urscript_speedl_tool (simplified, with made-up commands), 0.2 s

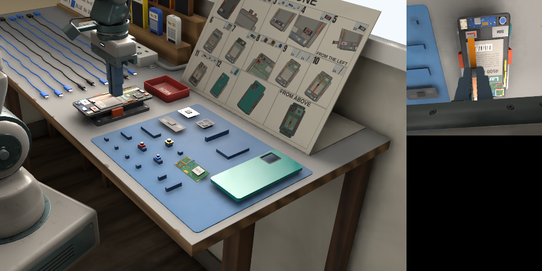R -175 450 956, -1 100 1, -63 -1 78, 7. Camera 509, 2 50 86, 100 -3 0

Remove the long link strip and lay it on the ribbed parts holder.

speedl(in_tool([-0.111, -0.199, -0.012, 0.03, -0.01, 0.00]), a=5)
rq_move(248)
